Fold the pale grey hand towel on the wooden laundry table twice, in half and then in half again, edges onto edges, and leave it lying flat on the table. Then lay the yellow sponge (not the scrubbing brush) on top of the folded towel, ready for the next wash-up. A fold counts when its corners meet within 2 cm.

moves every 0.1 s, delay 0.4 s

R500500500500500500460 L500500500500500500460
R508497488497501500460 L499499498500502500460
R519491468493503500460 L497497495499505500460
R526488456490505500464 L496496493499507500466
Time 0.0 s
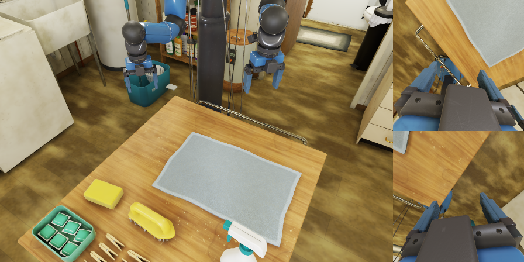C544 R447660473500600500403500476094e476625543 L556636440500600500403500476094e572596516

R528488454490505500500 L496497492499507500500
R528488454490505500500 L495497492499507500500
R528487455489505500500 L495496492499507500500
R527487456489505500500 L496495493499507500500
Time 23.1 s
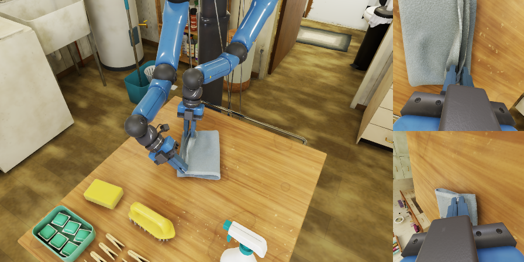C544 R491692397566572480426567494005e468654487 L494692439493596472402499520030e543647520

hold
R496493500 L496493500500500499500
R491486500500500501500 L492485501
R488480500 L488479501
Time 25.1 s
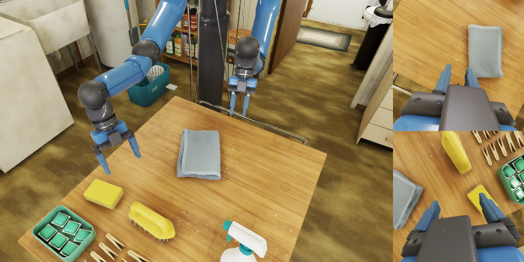C544 R443663379520593471424496435092e455621472 L541660436489588454402500522034e565660521

R493498497 L508496499499500500500
hold
hold
R500500500
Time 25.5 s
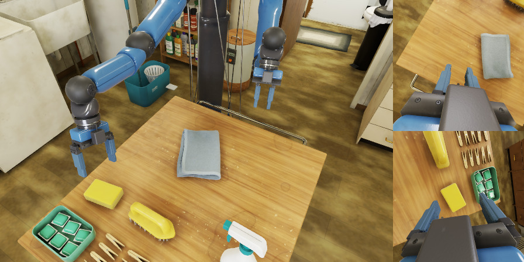C544 R427658373505591460444469423092e451611471 L560652435488584448403500523034e576661519

hold
R501501500 L501502500
R501507500e500510500 L500508500e500508501
R500515500e500519500 L500515501e500516500
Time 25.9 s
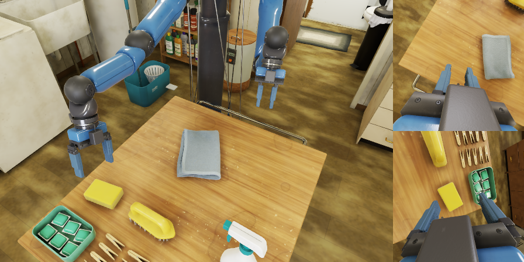C544 R427659372504591460444469423092e451611471 L560652435488584448403501523034e576661519

R500522500e500523500 L500521500e500522500
R499525500e500524500 L500525499e500523502
R500527500e500524501 L500527500e501524504
R500522500e500522500 L500522501e500522502
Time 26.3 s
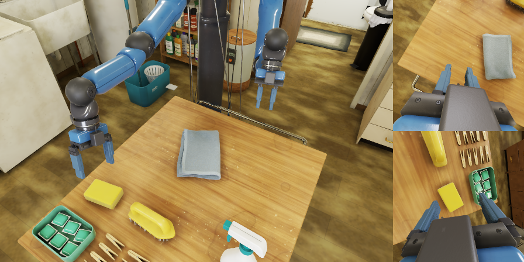C544 R427661373504591460444469423092e451613471 L560654435488584448403501523034e576662519

R500519500e500521500 L500520501e500521500
R500520500e500522500 L500520500e500521500
R500520500e500522500 L500520500e500521500
R500516500e500521500 L500515500e500519497
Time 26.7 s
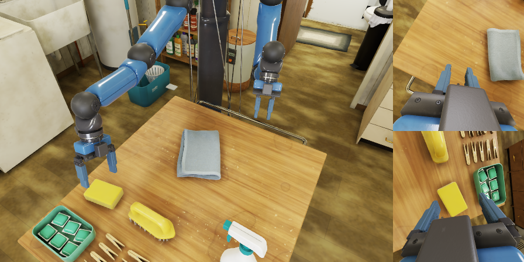C544 R427673372504591460444469423092e451623471 L560666434488584448403501523034e576672520

R500508500e500513500 L500508500e500511498
hold
R500498501 L500499501
hold
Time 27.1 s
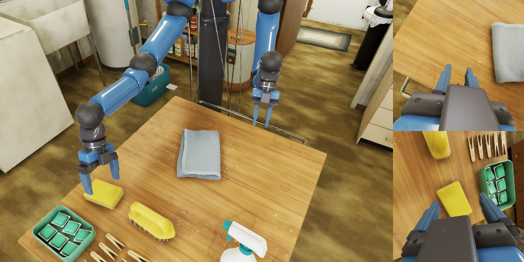C544 R427682372504591460444469423092e451633471 L560675435488584448403501523034e576682520

hold
R499503500499500499500
R494513503496498494500
R490523507494497490500
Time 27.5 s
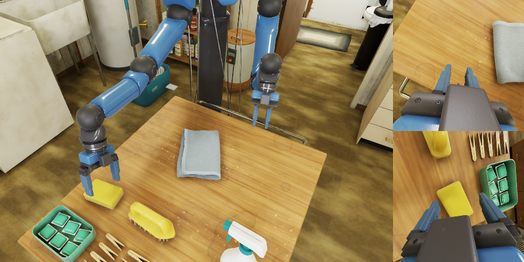C544 R427683373504591460444469423092e451635471 L560676435488584448403501523034e576685519

R491525506496498493500
R496522502499499498460
R500515500500499500460
R501507500500500500460
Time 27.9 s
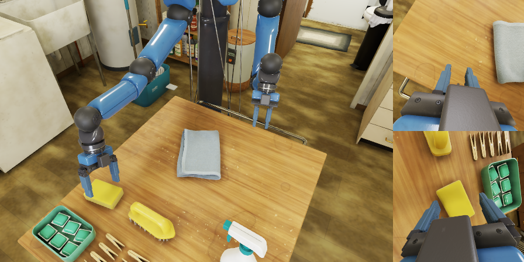C544 R425687373511589456443469423092e450638472 L561676434488584448403501523034e576685519

R500505500500500500460
R500505499499500500465
hold
hold
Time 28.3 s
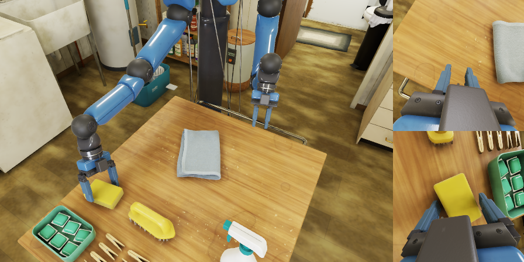C544 R424695374515588455443470423082e446640474 L560676435488584448403501523034e576685519

R500503501501500500500 L500500500
hold
hold
R500502501501500500495
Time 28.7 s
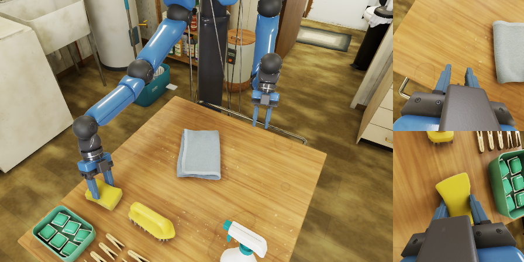C544 R424695374515587454443469424045e447641474 L560676435488584448403501523034e576685519

hold
hold
hold
R501498501e500497500 L500495500e500495500
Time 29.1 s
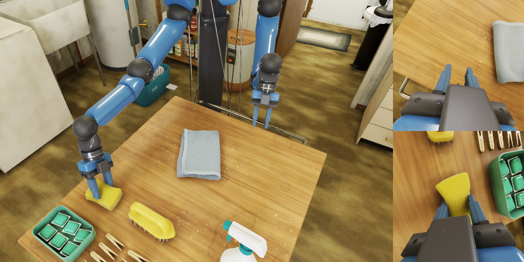C544 R424696374515588454443470423044e446641474 L561676435488584448403501523034e576685519

R501490501e500489500 L500487500e500487500
R500481501e500483500 L500480500e500481500
R500474501e500482500 L500475501e500478498
R500475501e500482500 L500476501e500479498
R500480500e500482500 L500480500e500481500
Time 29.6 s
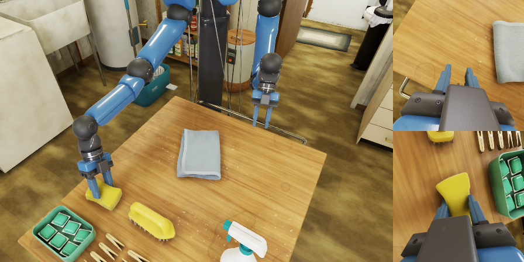C544 R424695374515588454444470423044e447640474 L561675435488584448403501523034e576684519

R500483500e500482500 L500483500e500482501
R500483500e500481500 L500483500e500482502
R500487500e500480500 L500487500e501484504
hold
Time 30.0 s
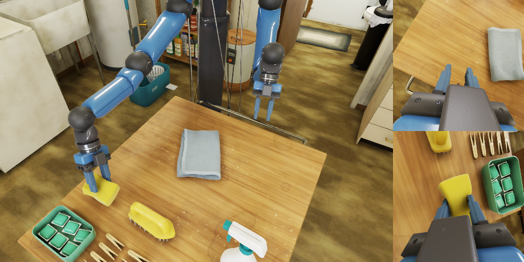C544 R424685374515588455443470423043e447632474 L561665435488584447403501523034e576675518

hold
hold
hold
hold
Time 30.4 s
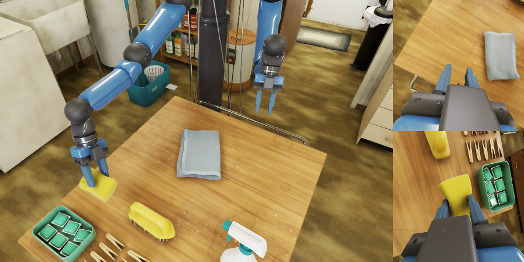C544 R424678374515588455443470423043e447623474 L560658435488584448403501523034e576667519

hold
R507497503500503500500
R514497506500506500500
R517498508500507500500 L500500500
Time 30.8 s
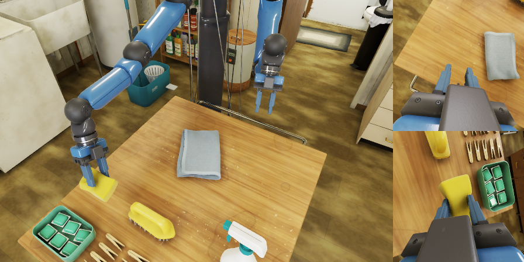C544 R424678374515588455443470423043e447623474 L560658434488584448403501523034e576667519

R517497507500508499500
R518497508500508499500
R526496512500511500500
R536495517500516500500
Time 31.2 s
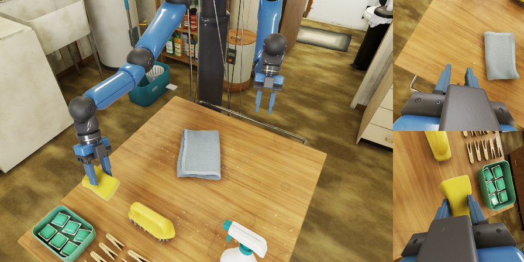C544 R427678376513588454440470426043e449632476 L560658435488584448403501523034e576667519

R541495519500518499500
R542496519500518499500
R542498519501518500500
R541500519501518500500
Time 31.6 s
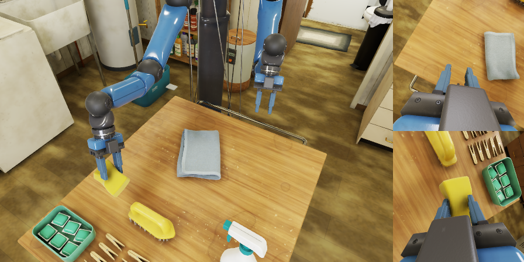C544 R436676380507588453430470435042e456646481 L560658434488584448403501523034e576667519

R541501519500519500500
R541502519500519500500
R541503519501518500500
R541504519501518500500
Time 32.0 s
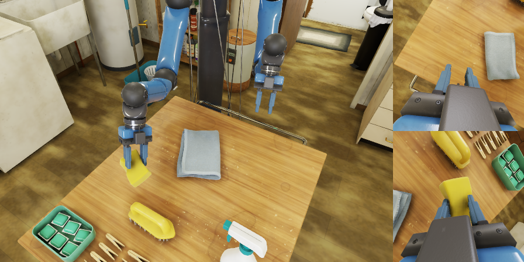C544 R456675390492588453413471460042e473661488 L561658435488584448403501523034e576667519

R541506520500518500500
R541507520500518500500
R541508520501518500500
R539510519501518500500
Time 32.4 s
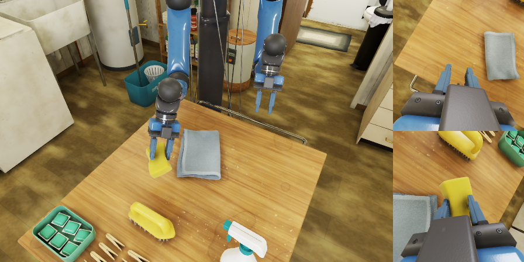C544 R472675397480588456406471483042e483665491 L560658435488584448403501523034e576667519

R525513512500511500500
R509517505
R499516501
R496513500
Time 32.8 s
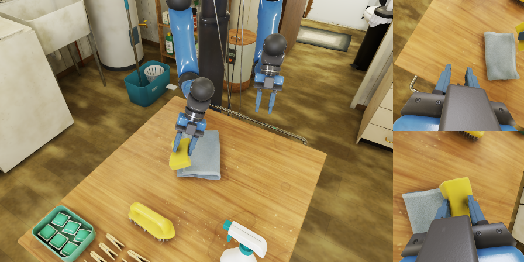C544 R491679406469588464405470510042e495668495 L560658435488584448403501523034e576667519

R496510500
R498507500500500500540
R499503500500500500540
R499500500500500500540
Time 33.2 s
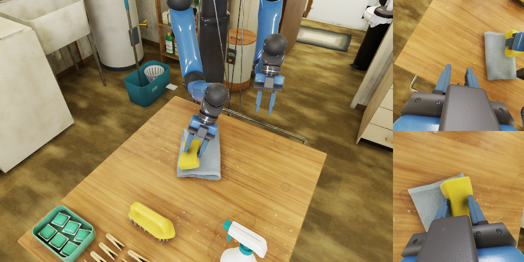C544 R497685410465588467407470520042e498670498 L561658435488584448403501523034e576667519

R499497500500500500540
R499494500500500500530
R500495500
hold
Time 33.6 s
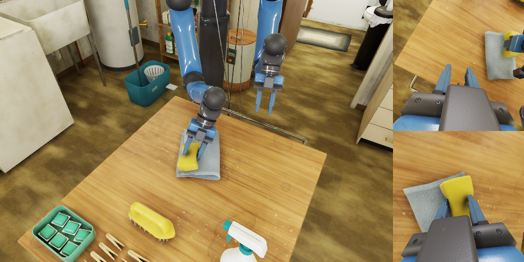C544 R496688410465588467407470520042e497671499 L561658435488584448403501523034e576667519

hold
R500499500
hold
R500494501
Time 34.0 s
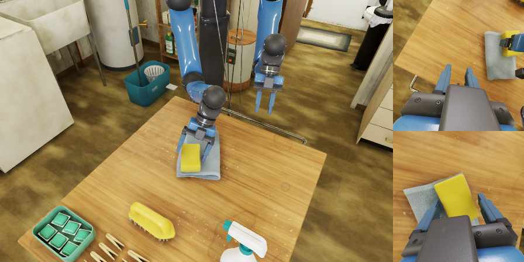C544 R495687410465588467407470520086e497670498 L560658434488584448403501523034e576667519

R501479504
R501468508499500499500
R497469512494500495500
R491475515489500492500
R487479517487499490500
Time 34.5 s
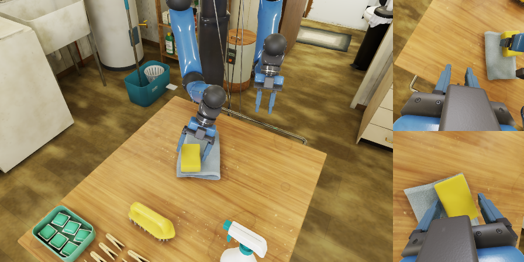C544 R496686410465588467407470520086e497670498 L560658434488584448403501523034e576667519

R485480518487499490500
R484481518487500490500
R487483516489500491500
R493490509494499495500
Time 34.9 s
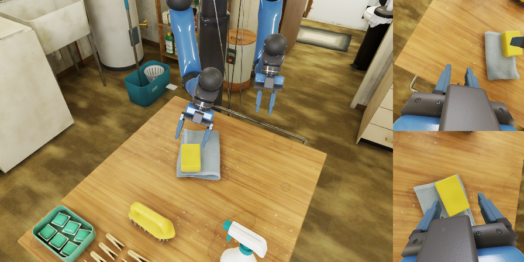C544 R494673414471587459405479522086e496672499 L561658434488584448403501523034e576667519

hold
hold
hold
hold
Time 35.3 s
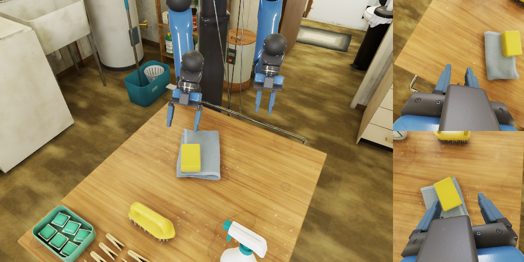C544 R488664422485580442403498523086e489678507 L560658435488584448403501523034e576667519

hold
hold
hold
hold
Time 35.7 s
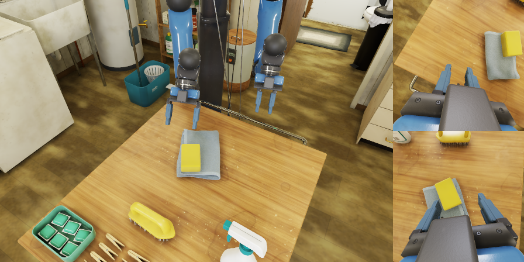C544 R487664423486580441402500522086e488678508 L561658434488584448403501523034e576667519

hold
hold
hold
hold
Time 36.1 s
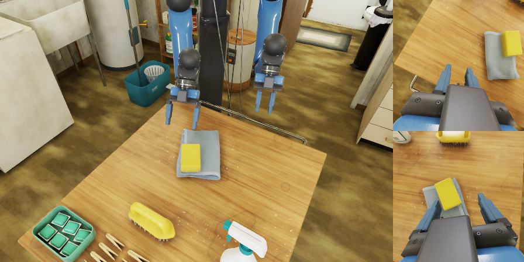C544 R487664423486580441403500522086e488678508 L560658435488584448403501523034e576667519

hold
hold
hold
hold
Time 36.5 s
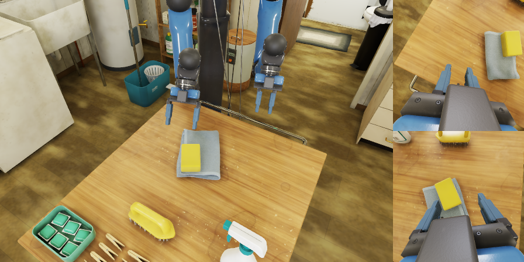C544 R487664423486580441403500522086e488678508 L560658435488584448403501523034e576667519

done
